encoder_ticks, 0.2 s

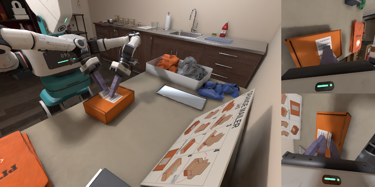R joints 123 6 -99 116 -99 77 13, 416 54 104, 58 10 -81, -80 -13 -59, 16. L joints 105 50 -99 108 -61 53 -120, 466 60 90, 11 -64 -76, 12 -75 65, 0. Torso joints 206. Base. Camera 951 -269 495, -53 63 -57, 75 66 2
3446,2121,917,3370,925,2927,2196,16,3247,2617,921,3273,1355,2653,679,0,206,0,0,2048

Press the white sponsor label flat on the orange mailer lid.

3446,2121,918,3369,926,2928,2195,16,3242,2615,916,3270,1352,2652,679,0,206,0,0,2048
